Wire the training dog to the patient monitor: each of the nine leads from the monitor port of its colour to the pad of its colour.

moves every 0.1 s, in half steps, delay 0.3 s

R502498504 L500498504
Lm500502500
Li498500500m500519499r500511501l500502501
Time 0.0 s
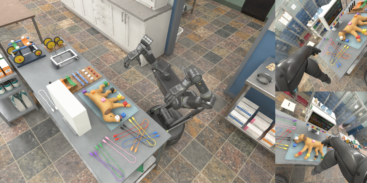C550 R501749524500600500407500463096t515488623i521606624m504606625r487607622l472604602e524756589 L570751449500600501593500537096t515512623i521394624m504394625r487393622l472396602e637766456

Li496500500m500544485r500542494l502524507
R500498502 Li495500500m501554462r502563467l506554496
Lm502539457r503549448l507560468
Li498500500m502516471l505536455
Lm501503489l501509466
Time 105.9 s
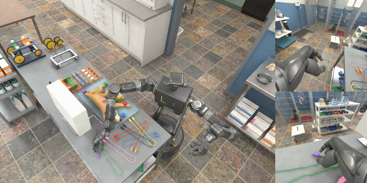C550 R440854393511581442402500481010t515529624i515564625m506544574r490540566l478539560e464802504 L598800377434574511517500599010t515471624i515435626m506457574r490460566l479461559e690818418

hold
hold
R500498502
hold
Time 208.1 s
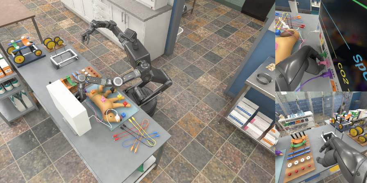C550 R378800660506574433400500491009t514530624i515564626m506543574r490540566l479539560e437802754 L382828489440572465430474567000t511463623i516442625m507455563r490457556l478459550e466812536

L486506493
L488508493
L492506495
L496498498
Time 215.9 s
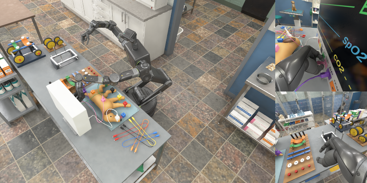C550 R377800660506574433400500491009t514530624i515564626m506543574r490540566l479539560e437801754 L380828488452570448426500567000t510463623i521443626m507455563r490457556l478459550e460810544

Lt506494499i497509497
hold
Lt506492498
hold
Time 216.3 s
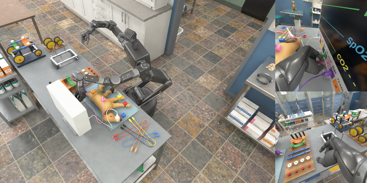C550 R377800660506574433400500491009t514530624i515564626m506543574r490540566l479539560e437802754 L383828491452570448426500568000t510463623i519443626m507455563r490457556l478459550e463812540

hold
hold
L508488503
L513478509
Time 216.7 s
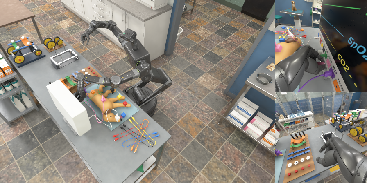C550 R377800660506574433400500491009t514530624i515564626m506543574r490540566l479539560e437802754 L383828490452570448426500567001t512465624i517443626m507455563r490457556l478459550e463813540

L521464515
L525456518500504500500e522486475
L531448522500516500500
L538446526500528500500t504489497i501512496
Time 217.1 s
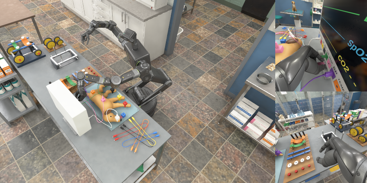C550 R377800660506574433400500491009t514530624i515564626m506543574r490540566l479539560e437802754 L384826492452570448426500568001t512465624i517443626m507455563r490457556l478459550e464812539

L544446531500536500500t504487496i502514495
L544452531500534500500t504485496i502516494
L529470522500522500500t504483495i502518493
L513486509t504482494i502519492
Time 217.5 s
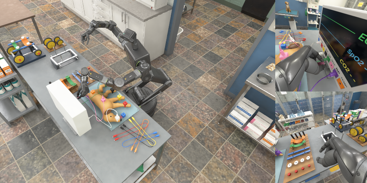C550 R377800660506574433400500491009t514530624i515564626m506543574r490540566l479539560e437802754 L390816497445570454436500577001t512465624i516443626m507455563r490457556l478459550e471811530

Lt505483494i503517493
Lt504490497i502511496
Li502510497
L504498498 B501504502
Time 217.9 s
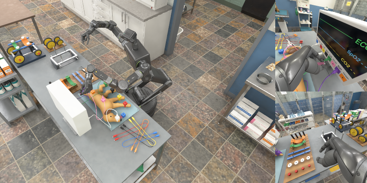C550 R377800660506574433400500491009t514530624i515564626m506543574r490540566l479539560e437802754 L394810501440570462446500584001t511465624i516443626m507455563r490457556l478459550e478811523

B503515510
B506531520
B508544528
B509553533
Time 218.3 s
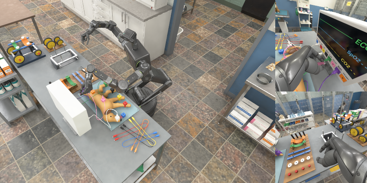C550 R377800659506574433400500491009t514530624i515564626m506543574r490540566l479539560e437802753 L395810500440570461446500584001t512465624i516443626m507455563r490457556l478459550e478811523

B510555535
B509550532
B507538524
B504524515
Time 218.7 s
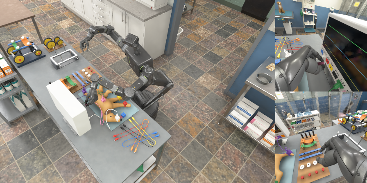C550 R382800626512575435402500482009t514530624i515564626m506543574r490540566l479539560e433801729 L413811469444570456439500579001t512465624i517442626m507455563r490457556l478459550e493811503

B502510507
B504510508
B509523516
B514539527
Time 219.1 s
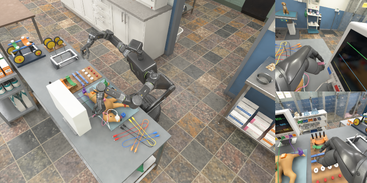C550 R388799602516575435403500476009t514530624i515564626m506543574r490540566l479539560e432802706 L429811448446570453434499575001t512465624i517442626m507455563r490457556l478459550e508811484

B517549534
Li501511496 B518552536
Lt503491497 B517549532
B514539526
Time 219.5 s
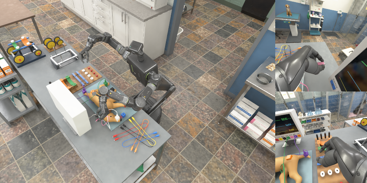C550 R390800584520574436405500470009t514530624i515564626m506543574r490540566l479539560e430801691 L440810432450570449430500571001t512465624i517442626m507455563r490457556l478459550e516811474

Lt503490497 B510526518
B504511508
hold
hold
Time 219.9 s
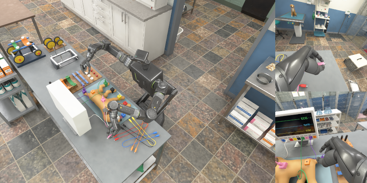C550 R400799550525575439408500462009t514530624i515564626m506543574r490540566l479539560e429802660 L464811403454570446424499564002t512466624i516443626m507455563r490457556l478459550e535811452

hold
hold
hold
hold
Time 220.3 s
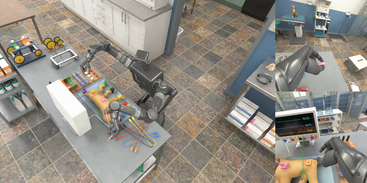C550 R400800550526574438408500461009t514530624i515564626m506543574r490540566l479539560e429802656 L464810403454570445423500564002t512466624i516443626m507455563r490457556l478459550e538811449

hold
hold
hold
hold
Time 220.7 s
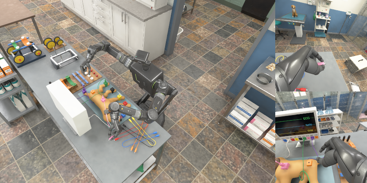C550 R400800548526574438408500461009t514530624i515564626m506543574r490540566l479539560e429802656 L465811402454570445423500564002t512466624i516443626m507455563r490457556l478459550e538811449

L489518485500514500500
L474538468500530500500
L469556458500538500500t502488497i502511496
L473558460500536500500t502486496i502513495
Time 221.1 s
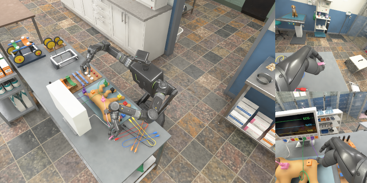C550 R400800549526574438408500461009t514530624i515564626m506543574r490540566l479539560e429802656 L464811402454570445423500564002t512466624i516443626m507455563r490457556l478459550e538811449

L478564467500524500500t503484495i503515494
L482570477500508500500t504483494i503517493
L485574485500488500500t505481494i503518493e477526510
L487576491500472500500t504487497i501512496e457522519
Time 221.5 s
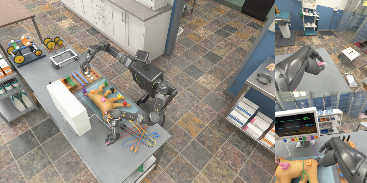C550 R400800548526574438408500461009t514530624i515564626m506543574r490540566l479539560e429802656 L458822395443571458441500580001t511466624i516443626m507455563r490457556l478459550e542817447

L490574495500464500500t505490498i501509497e444522526
L494576498500462500500e438526532
L496578500500460500500e436526538
L498574502498464500500e438522540
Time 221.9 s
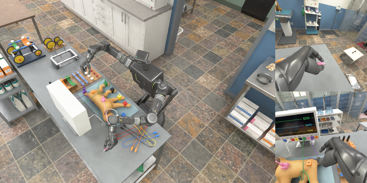C550 R400800549526574438408500461009t514530624i515564626m506543574r490540566l479539560e429802656 L455837391448571453433500574001t510465624i516443626m507455563r490457556l478459550e539822449

L500564502500476500500
L502548500
L504532500
L506520500
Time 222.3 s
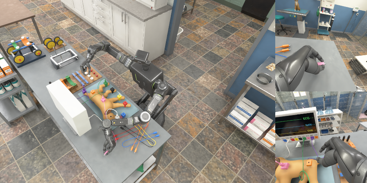C550 R400800549526574438408500461009t514530624i515564626m506543574r490540566l479539560e429802656 L454853391461571441416500555001t511466624i516443626m507455563r490457556l478459550e527828456

L502506500
L502502500
hold
hold
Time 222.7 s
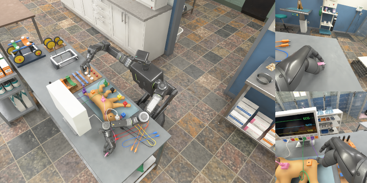C550 R400800549526574438408500461009t514530624i515564626m506543574r490540566l479539560e429802656 L454859391462571440415500553002t512466624i516443626m507455563r490457556l478459550e525831458

hold
Lt504487496i502513495
Lt503488497i501512496
Lt503486496i502514495
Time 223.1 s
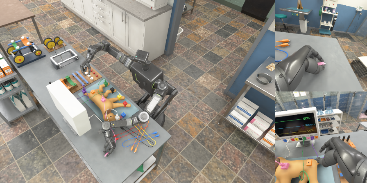C550 R400800549526574438408500461009t514530624i515564626m506543574r490540566l479539560e429802656 L454859391462571440415500553002t512466624i516443626m507455563r490457556l478459550e525831458

Lt502493498i501507498
Lt500499500i501501500
Lt500501500i500499500
Lt500502500
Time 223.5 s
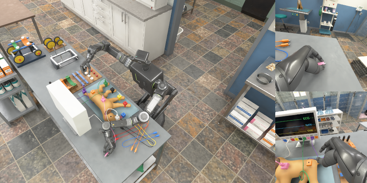C550 R400800549526574438408500461009t514530624i515564626m506543574r490540566l479539560e429802656 L454859391462571440415500553001t513465624i516443626m507455563r490457556l478459550e525831458

L504496500t500502500i500499500
L504486500t500503500i500498500
L502476504t501508500i499491499m500500502r500501502l500500502
L503466510t502506500i499492499m500501507r500502506l500501503
L505466522t502503500m500500506r500501504l501502506
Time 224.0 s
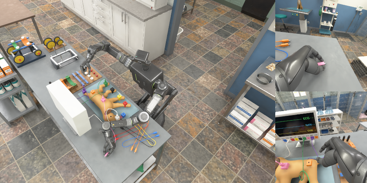C550 R400800549526574438408500461009t514530624i515564626m506543574r490540566l479539560e429802656 L454859391462571440415500553005t513468625i516441626m507455563r490457556l478459550e525831458

L508466536m500500503r500503504l500501503
L509474540m500502504r500502504
Lm499501505l500500502
L504494506
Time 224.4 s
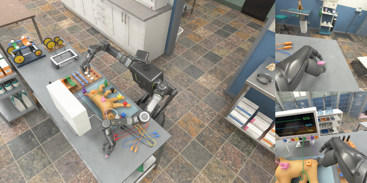C550 R400800549526574438408500461009t514530624i515564626m506543574r490540566l479539560e429802656 L454853394462571440415500553015t514474625i515432625m507456569r490459561l479460555e526829457

L504498500m500499502r500500502
Lm500499501r500499502l500500502
R504498498 L502494500500502500500t500497500i499502500l501501502
R505508480500508500500 L502462500500510500500t501497499i500502499
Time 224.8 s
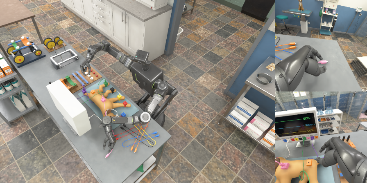C550 R400800549526574438408500461009t514530624i515564626m506543574r490540566l479539560e429802656 L455851398462571440415500553014t515474625i515432625m506457573r490461564l478460557e527829456

R503520458500518500500 L504424500500518500500t501491498i501508498m500500499r500500499l501500500e523464480
R504528444498524500500 L508404497500528500500t500499500i500501500m500500501r500500499l500500501e536454472
R504528442498524502500 L508404497500536498500t500495499i500505499m500500499l500500499
R504520462 L510408499500540498500t501489497i501511497m500500497r500500497l500500497
R503506484500506500500 L512406503500542498500t500503501i500498501m500500501r500500501l500500501
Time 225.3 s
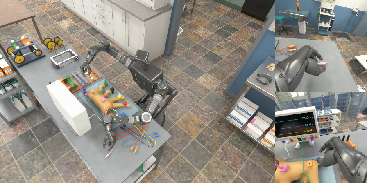C550 R400802545523574437406500466009t514530624i515564626m506543574r490540566l479539560e427800654 L455844398459571443419500558009t515469624i516435624m506457573r490460566l479461559e530826454

L521410509500542498500i499495502l500500502
L527414516500542498500t499508502r500500502l500500502e559470478
L538422524500542500500e567474480
L548430531502540500500e573480483
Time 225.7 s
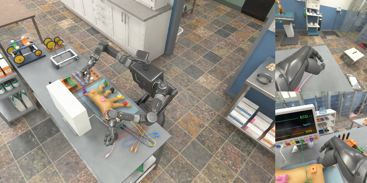C550 R400806536515574435403500477009t514530624i515564626m506543574r490540566l479539560e425797649 L456826398446572455437501578000t516463622i516442623m506457572r490460564l479461558e539819448

L559444540502540498500e579490485
L563456546500540498500e583498489
L567470550500542498500e588504492
L569476552502542498500e594506498
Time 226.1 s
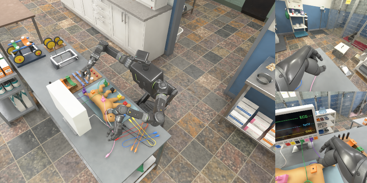C550 R400806537515574434403500477009t514530624i515564626m506543574r490540566l479539560e425797649 L462810403436572472461501592009t515470624i515436625m506457574r490460566l478461560e553814444

L569488552502542498500
L570490554502542498500
L570492554502542498500
L570492554502540498500
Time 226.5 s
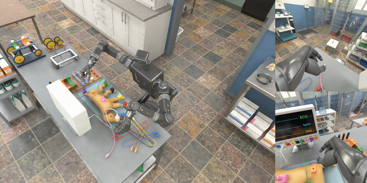C550 R400806537515574434403500477009t514530624i515564626m506543574r490540566l479539560e425797649 L473803412432573489485502599009t515470624i515436625m506457574r490460566l478461560e570814443

L570492554502542498500
L570492554502542498500
L561492546502536500500
L548494537502528500500
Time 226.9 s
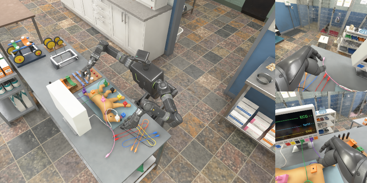C550 R400806537515574435403500477009t514530624i515564626m506543574r490540566l479539560e425797649 L488802425433574511517501598009t515470624i515436625m506457574r490460566l478461560e588815445

L532496526500520500500
L519498517500514498500
L508496507
hold
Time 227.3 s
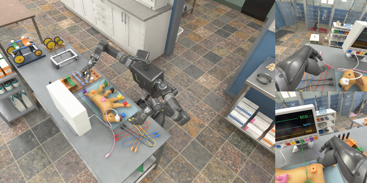C550 R400806537515574435403500477009t514530624i515564626m506543574r490540566l479539560e425797649 L501800435438574527541501591009t515470624i515436625m506457574r490460566l478461560e602815450

hold
hold
hold
hold
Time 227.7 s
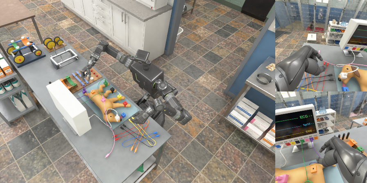C550 R400806536515574435403500477009t514530624i515564626m506543574r490540566l479539560e425797649 L503800437441574531546500589009t515470624i515436625m506457574r490460566l478461560e605815451

L500498504
hold
hold
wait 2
B500504500
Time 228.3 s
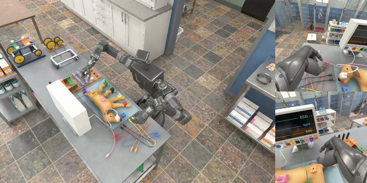C550 R400806537515574435403500477009t514530624i515564626m506543574r490540566l479539560e425797649 L503800438441574531546500589009t515470624i515436625m506457574r490460566l478461560e604815451

B500513500
B500523500
B500532500
B500541500
B500549499
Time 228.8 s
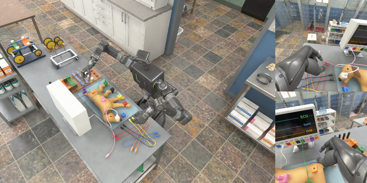C550 R402806535516574434403500477009t514530624i515564626m506543574r490540566l479539560e426797647 L504800436441575530546501589009t515470624i515436625m506457574r490460566l478461560e606815449

B500555499
B500561500
B500565500
B500567500
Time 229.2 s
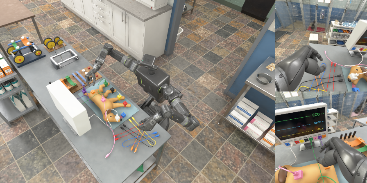C550 R415806521515574434403500477009t514530624i515564626m506543574r490540566l479539560e437796635 L517800422441575531546500589009t515470624i515436625m506457574r490460566l478461560e617815437

B500567499
B501568500
B501565499
B500560500
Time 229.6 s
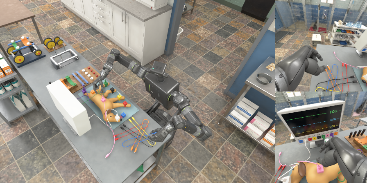C550 R434806500515574435403500477009t514530624i515564626m506543574r490540566l479539560e456797615 L536800401441574531546500589009t515470624i515436625m506457574r490460566l478461560e635815417

R498500504 B500556500
B500550500
B500544499
B500535499
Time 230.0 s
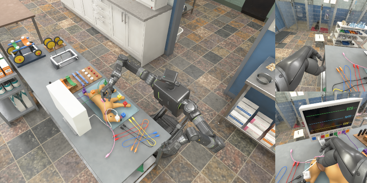C550 R450806482515574435403500477009t514530624i515564626m506543574r490540566l479539560e475797595 L553800383441574531547500588009t515470624i515436625m506457574r490460566l478461560e654815396

B500526500
B500516500
hold
hold
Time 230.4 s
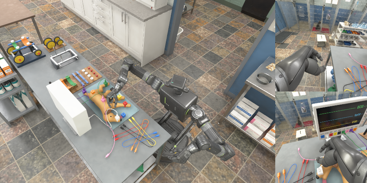C550 R464806467515574435403500477009t514530624i515564626m506543574r490540566l479539560e488797581 L567800368441574531547500588009t515470624i515436625m506457574r490460566l478461560e666815382

hold
hold
hold
hold
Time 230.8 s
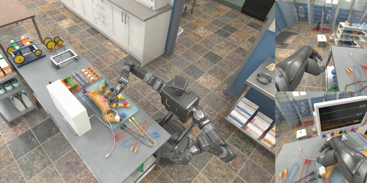C550 R465806466515574434403500477009t514530624i515564626m506543574r490540566l479539560e491797578 L568800366441575531547500588009t515470624i515436625m506457574r490460566l478461560e669815379

hold
hold
hold
R502518464500516500500
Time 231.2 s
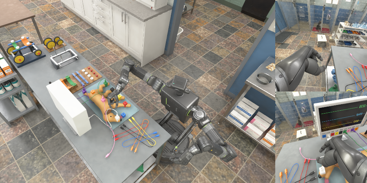C550 R466806465515574435403500477009t514530624i515564626m506543574r490540566l479539560e491797578 L568800366441574531547500588009t515470624i515436625m506457574r490460566l478461560e669815379

R503538426498530500500
R508552399498538500500
R505552397498540500500
R506550399498540500500
R504550404498540502500e483466357
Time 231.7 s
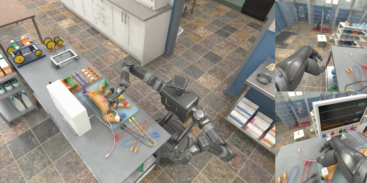C550 R465810459509574433401500487009t514530624i515564626m506543574r490540566l479539560e488793571 L568800366441575531547501588009t515470624i515436625m506457574r490460566l478461560e669815379

R506550403498540502500
R506550401496540500500
R504552402496540500500
R502552402498540500500
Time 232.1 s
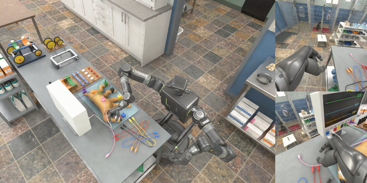C550 R465821438491573433401500513009t514530624i515564626m506543574r490540566l479539560e482786545 L568800366441574531547500588009t515470624i515436625m506457574r490460566l478461560e669815379

R502552404498540500500
R504554406498540500500
R502560410498538500500
R499562418498534502500
